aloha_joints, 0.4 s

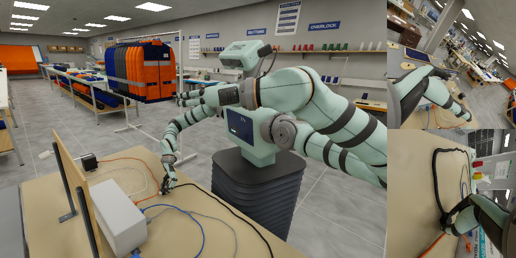R joints 52 45 -55 113 72 -53 -36, 475 -22 15, 54 16 -82, -29 96 0, 11, tips 13 21 104, 13 52 105, 6 37 58. L joints 23 95 28 118 138 -51 95, 443 229 482, 5 -99 -16, -99 -8 15, 81, tips 13 10 103, 18 -89 104, 3 -89 105. Torso joints 174. Base. Camera 640 636 565, -38 -85 -36, -91 41 1
[0.395, 1.652, 0.496, 2.052, 2.414, -0.889, 1.656, 1.00, 0.013, 0.010, 0.103, 0.018, -0.089, 0.104, 0.003, -0.089, 0.105, 0.909, 0.791, -0.954, 1.974, 1.261, -0.920, -0.626, 0.14, 0.013, 0.021, 0.104, 0.013, 0.052, 0.105, 0.006, 0.037, 0.058, 0.174, 0.000, 0.000, 0.000]

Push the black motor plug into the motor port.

[0.394, 1.652, 0.497, 2.053, 2.414, -0.890, 1.657, 1.00, 0.013, 0.010, 0.103, 0.018, -0.089, 0.104, 0.003, -0.089, 0.105, 0.897, 0.809, -0.949, 2.017, 1.248, -0.932, -0.596, 0.00, 0.014, 0.036, 0.100, 0.015, 0.039, 0.101, 0.006, 0.037, 0.054, 0.174, 0.000, 0.000, 0.000]
